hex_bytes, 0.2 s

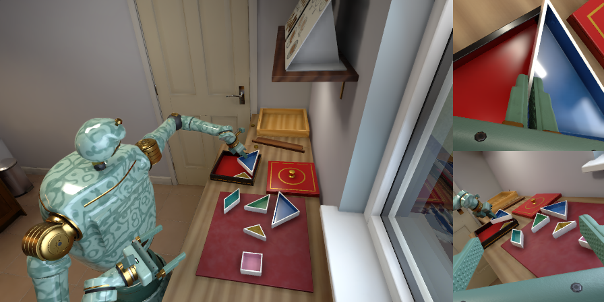R -218 645 483, 71 7 70, 68 20 -70, 110. L 46 828 1176, 46 86 21, 48 -5 -87, 4. Base. Camera 903, -4 56 83, 100 7 0

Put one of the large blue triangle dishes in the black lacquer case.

8008008008008008000007E480B8117DB80880AFFF800800800
